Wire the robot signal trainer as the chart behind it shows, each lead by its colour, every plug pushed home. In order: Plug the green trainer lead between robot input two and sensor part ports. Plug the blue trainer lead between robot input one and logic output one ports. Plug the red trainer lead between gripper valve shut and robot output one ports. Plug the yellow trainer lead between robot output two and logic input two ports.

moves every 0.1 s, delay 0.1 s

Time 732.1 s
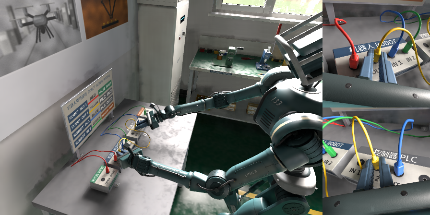C533 R470688490411540479477500597012e591651513 L455688440436538567573501569012e559659377

R500501500 L500501501
R500498500 L500498501
hold
R500500500 L500500500
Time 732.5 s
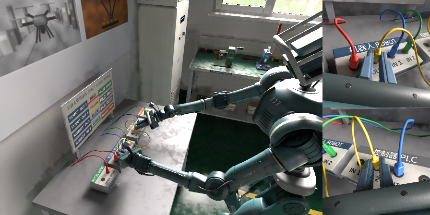C533 R470688490412543479477500597012e591651514 L454688440437540567573500568012e559659376

R500501500 L500501500
hold
hold
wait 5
R500501500500500500514 L500502500500500500514
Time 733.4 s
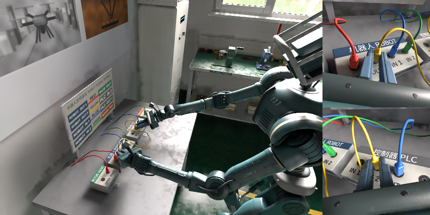C533 R470688490412542479477500597012e591651513 L454688440437540567573500568012e559658376

R500501500500500500508 L500502500500500500508
hold
L500499500
R503498500 L502498498
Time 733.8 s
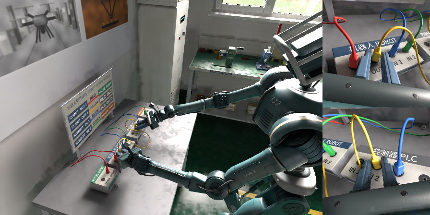C533 R470688490412542479477500597020e591651513 L455689440437540567573500568020e559659376

R509497501 L506497494
R517493503500500500506 L511493487500500500506
R524487504 L517486482e512508468
R527478506e525510525 L519477478
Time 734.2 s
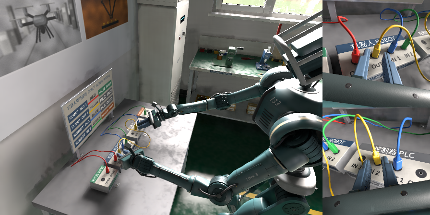C533 R476685491412542480477500597026e598656518 L459685435437540567573500569026e562661368

R527468507499500499500 L519468478500500499500
R526462509499500497540 L517462477500500497540
R525461512498500494500 L514461475499500494500
R524462515497500492500 L511461473498500492500
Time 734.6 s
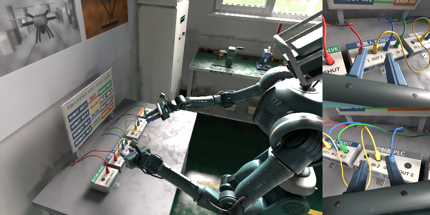C533 R486672494413544480478501597039e605657527 L466673427438542566573499569039e565661358

R523462517497500491500 L510462472497500491500
R523462519497500490500 L509462472497501490500
R523462519496500489500 L508463471497501490500
R520466517496500490500 L508467474497500491500
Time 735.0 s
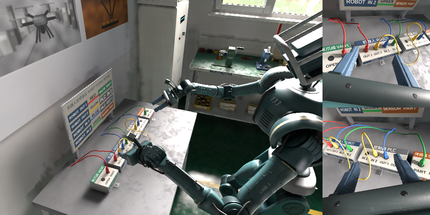C533 R498654503420556478479509597066e609648539 L470655414445554564572491569066e563652346

R516473513497500492500 L507474480497500492500
R510483508 L504483487e495486491
R504493503499499498500 L501493494500500498500
L500499499
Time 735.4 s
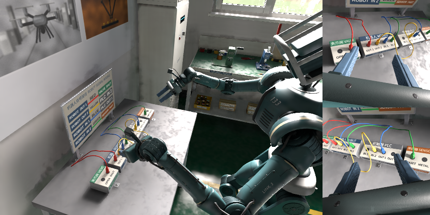C533 R503647506424561476479513597066e609643543 L472647407449559563571487569066e561647342

hold
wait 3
L499499500
hold
hold
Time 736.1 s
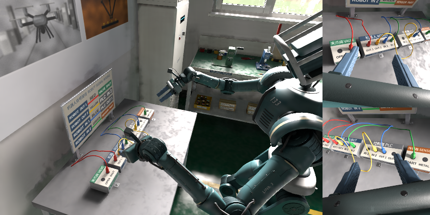C533 R503647506425561475479513597066e609643543 L472647408449559563571487569066e561647342

hold
hold
hold
hold
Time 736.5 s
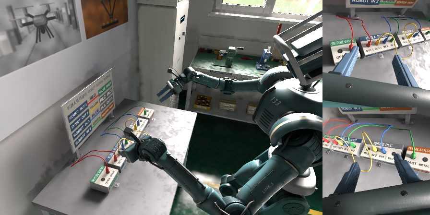C533 R503647506425561475479513597066e609643543 L472647408449559563571487569066e561646342

hold
hold
hold
hold
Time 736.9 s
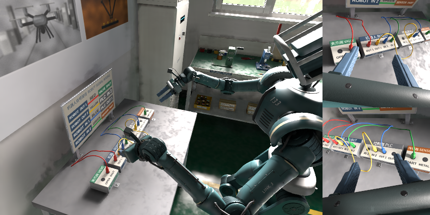C533 R503647506425561475479513597066e609643543 L472647408449559563571487569066e561647342

done
